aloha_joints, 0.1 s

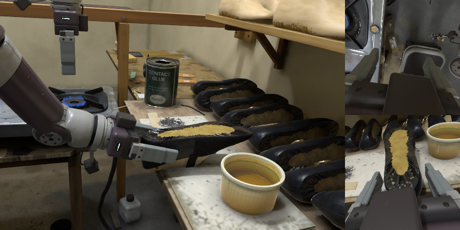R joints -39 41 82 22 -127 50 152, 587 63 578, 96 0 -27, 0 -100 0, 90. L joints 12 13 19 108 0 40 -12, 402 262 704, 0 0 -100, 0 -100 0, 94. Torso joints 417. Camera 405 -473 878, 32 87 -38, 95 -31 8
[0.210, 0.219, 0.330, 1.889, 0.000, 0.704, -0.211, 1.00, -0.679, 0.714, 1.434, 0.392, -2.224, 0.865, 2.655, 0.96, 0.417]

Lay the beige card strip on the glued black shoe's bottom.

[0.210, 0.219, 0.330, 1.889, 0.000, 0.704, -0.211, 1.00, -0.680, 0.713, 1.434, 0.393, -2.222, 0.865, 2.653, 0.91, 0.417]
